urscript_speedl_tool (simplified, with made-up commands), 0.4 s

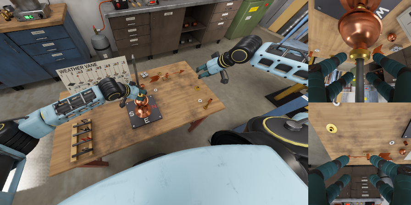R 266 386 437, -17 87 47, -94 0 -34, 33, tips 19 -25 131, 19 24 131, -19 24 131, -19 -25 131. L -76 464 367, 41 74 53, -79 0 61, 41, tips 18 29 132, 19 -29 132, -19 -18 129, -19 19 129. Base. Camera 679, 0 84 54, 100 0 0

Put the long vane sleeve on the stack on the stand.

right: speedl(in_tool([0.000, 0.000, 0.000, 0.00, 0.00, 0.00]), a=5)
right: rq_move(180)
right: set_thumb([0.000, 0.000, 0.000])
right: set_index([0.000, 0.000, 0.000])
right: set_middle([0.000, 0.000, 0.000])
right: set_ring([0.000, 0.000, 0.000])
left: speedl(in_tool([0.000, 0.000, 0.000, 0.00, 0.00, 0.00]), a=5)
left: rq_move(156)
left: set_thumb([0.000, -0.006, 0.000])
left: set_index([0.000, 0.004, -0.001])
left: set_middle([0.000, -0.006, 0.001])
left: set_ring([0.000, 0.006, 0.001])
set_base([0.000, 0.000, 0.000])
